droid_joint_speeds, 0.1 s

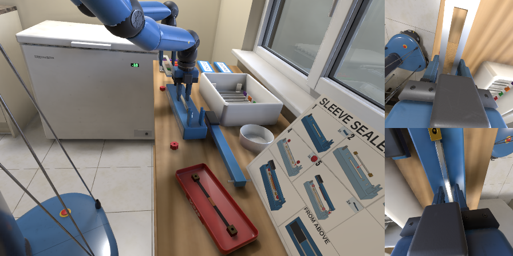R joints -24 39 40 0 -80 133, 593 15 847, 0 0 -100, -95 32 0, 26. L joints 4 37 56 0 -93 67, 644 253 909, 0 0 -100, 95 -33 0, 47. Torso joints 759. Base. Camera 114 -689 1255, 52 66 -54, 83 -55 11

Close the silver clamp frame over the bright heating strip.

[0.00, 0.00, 0.00, 0.00, 0.00, 0.00, 0.70, 0.00, 0.00, 0.00, 0.00, 0.00, 0.00, 0.60, 0.000, 0.000, 0.000, 0.00]
